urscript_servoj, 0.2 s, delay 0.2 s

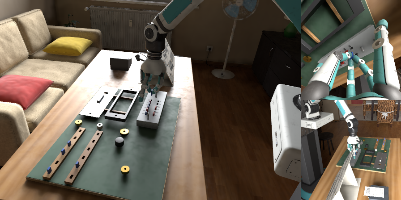R joints 19 43 93 0 44 149, 605 -186 97, -1 1 -100, -98 -21 0, 3, tips 0 -9 146, 95 -31 143, 6 8 147, -6 8 147, -90 -29 144. Torso joints 738. Base. Camera 300 638 591, 30 -79 -53, -92 -38 5
servoj([0.3303, 0.7535, 1.6295, 0.0084, 0.7644, 2.5925])
rq_move(250)
set_thumb([0.000, -0.009, 0.146])
set_index([0.095, -0.031, 0.143])
set_middle([0.006, 0.008, 0.147])
set_ring([-0.006, 0.008, 0.147])
set_little([-0.090, -0.029, 0.144])
set_torso([0.738])
set_base([0.000, 0.000, 0.0000])

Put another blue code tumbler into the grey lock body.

servoj([0.3330, 0.7653, 1.6333, -0.0028, 0.7410, 2.6200])
rq_move(255)
set_thumb([0.000, 0.004, 0.138])
set_index([0.099, -0.032, 0.140])
set_middle([-0.001, -0.001, 0.140])
set_ring([0.003, -0.003, 0.139])
set_little([-0.089, -0.029, 0.145])
set_base([0.000, 0.000, -0.0001])
